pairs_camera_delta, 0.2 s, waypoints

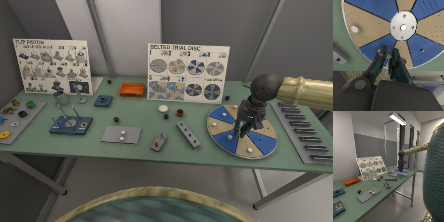R 311 83 649, -1 68 73, 93 28 -25, 14. Base. Head 17 47. Camera 604, 0 -69 -73

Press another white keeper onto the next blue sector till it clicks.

position x=+61 y=+5 z=-4 rotation rx=-0.1 ry=+0.4 rz=-0.3 grip=-14 | head pan=-0.1 tilt=+0.0
